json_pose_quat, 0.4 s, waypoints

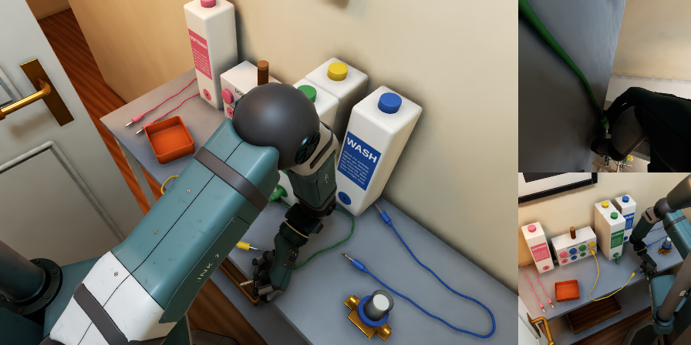R 284 165 2, -71 17 -68, -25 -97 1, 7, tips 17 30 107, 18 60 108, 6 44 74. Base. Camera 234 -94 760, 16 58 -80, 96 -27 -1
{"arm": {"position": [0.284, 0.165, 0.002], "rotation": [0.046, -0.910, 0.115, 0.395], "gripper": 0.007, "thumb": [0.017, 0.030, 0.107], "index": [0.018, 0.060, 0.108], "middle": [0.006, 0.044, 0.074]}, "base": [0.000, 0.000, 0.000]}

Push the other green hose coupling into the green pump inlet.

{"arm": {"rotation": [0.046, -0.912, 0.116, 0.392], "gripper": 0.000, "thumb": [0.019, 0.043, 0.100], "index": [0.021, 0.046, 0.100], "middle": [0.006, 0.044, 0.071]}}
